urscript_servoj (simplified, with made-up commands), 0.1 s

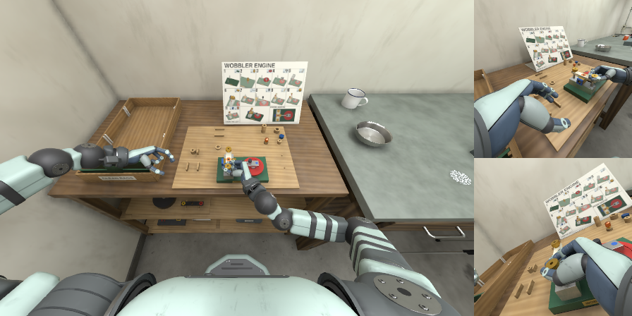R joints 37 35 98 123 -37 38 -67, 466 44 103, 34 93 -16, 94 -34 2, 0, tips 14 28 103, 15 41 102, 5 38 57, -9 34 54. L joints 147 78 22 111 22 -33 -47, 439 245 141, -25 -68 -69, -94 35 0, 44, tips 12 -11 105, 20 -67 105, 5 -68 105, -8 -34 55. Torso joints 750. Base. Head 0 53. Camera 129 1 595, 60 0 -80, 0 -100 0
right: servoj([0.6424, 0.6133, 1.7181, 2.1481, -0.6515, 0.6647, -1.1607])
right: rq_move(255)
right: set_thumb([0.014, 0.028, 0.103])
right: set_index([0.015, 0.041, 0.102])
right: set_middle([0.005, 0.038, 0.057])
right: set_ring([-0.009, 0.034, 0.054])
left: servoj([2.5735, 1.3556, 0.3808, 1.9454, 0.3871, -0.5749, -0.8167])
left: rq_move(117)
left: set_thumb([0.012, -0.011, 0.105])
left: set_index([0.020, -0.067, 0.105])
left: set_middle([0.005, -0.068, 0.105])
left: set_ring([-0.008, -0.034, 0.055])
set_torso([0.750])
set_base([0.000, 0.000, 0.0000])
set_head([-0.0012, 0.9193])

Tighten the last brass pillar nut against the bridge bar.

right: servoj([0.5252, 0.4505, 1.7322, 2.1387, -0.9767, 0.7119, -1.5076])
right: set_thumb([0.020, 0.070, 0.074])
right: set_index([0.023, 0.009, 0.076])
right: set_middle([0.005, 0.038, 0.055])
right: set_ring([-0.009, 0.034, 0.052])
left: servoj([2.5804, 1.3599, 0.3799, 1.9490, 0.3936, -0.5737, -0.8178])
